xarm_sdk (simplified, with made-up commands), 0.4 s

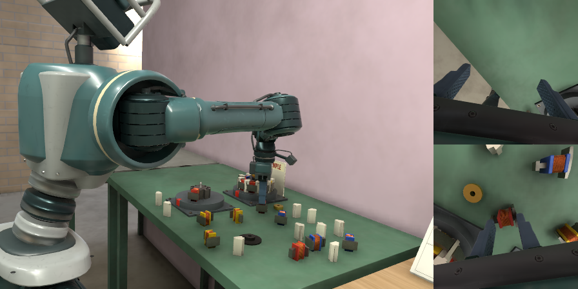R 562 -88 868, 2 -1 -100, -81 -59 -1, 35. L 417 369 951, 0 -1 -100, 55 -83 1, 110. Base. Camera -286 -784 1206, 67 73 -16, 74 -67 5
right.set_servo_cartesian([562.0, -87.7, 868.0, -179.6, -1.0, -53.7])
right.set_gripper_position(272)
left.set_servo_cartesian([416.9, 369.4, 951.3, 179.7, 0.1, 33.7])
left.set_gripper_position(850)
base.move(0.0, 0.0, 0.0)

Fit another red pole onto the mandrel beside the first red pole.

right.set_servo_cartesian([562.0, -87.7, 864.0, -179.5, -1.0, -53.7])
left.set_servo_cartesian([417.0, 369.5, 951.2, 179.7, 0.1, 33.7])
base.move(-0.2, -0.2, 0.0)
